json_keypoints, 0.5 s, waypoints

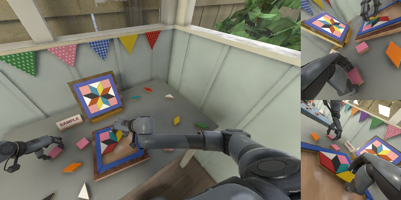R 497 40 48, 20 21 -96, 63 72 30, 35, tips 16 20 123, 26 71 124, 6 72 125, -13 41 61. L 510 378 24, 0 0 -100, -74 68 0, 47, tips 17 -14 124, 26 -78 125, 6 -78 125, -13 -40 66. Base. Camera 129 -24 625, 69 -22 -69, -30 -95 0
{"right": {"points": [472.9, 14.4, 162.9, 480.0, 20.6, 40.2, 514.4, 59.8, 56.3], "thumb": [16.3, 20.4, 123.4], "index": [25.7, 71.2, 124.3], "middle": [5.6, 71.6, 124.8], "ring": [-13.3, 41.3, 60.7]}, "left": {"points": [509.7, 378.9, 143.9, 484.9, 401.2, 23.8, 534.6, 355.6, 24.0], "thumb": [17.3, -14.3, 123.8], "index": [26.4, -78.4, 125.0], "middle": [5.6, -78.0, 124.9], "ring": [-13.1, -40.1, 66.3]}, "base": [0.0, 0.0, 0.000]}

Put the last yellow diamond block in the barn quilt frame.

{"right": {"points": [473.8, 5.1, 202.3, 475.2, 5.3, 77.2, 519.5, 56.5, 97.8], "thumb": [16.7, 13.3, 123.4], "index": [26.9, 79.6, 124.4], "middle": [5.6, 80.9, 124.8], "ring": [-13.3, 40.1, 65.4]}, "left": {"points": [508.8, 378.5, 140.8, 489.5, 395.6, 20.7, 528.1, 360.3, 20.9], "thumb": [17.2, -19.4, 122.9], "index": [26.5, -76.7, 123.8], "middle": [5.6, -76.5, 123.9], "ring": [-13.1, -40.1, 62.5]}}
